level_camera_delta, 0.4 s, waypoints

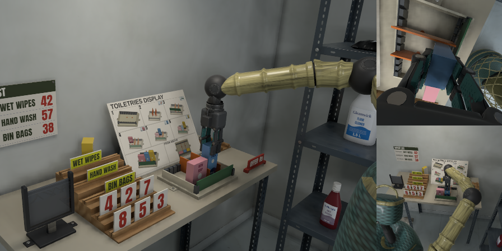R 121 516 1256, 0 100 0, 74 0 -67, 35. Base. Camera 659, 2 33 94, 100 -7 0

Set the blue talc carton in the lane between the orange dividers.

R502514500500499499495 B500500500
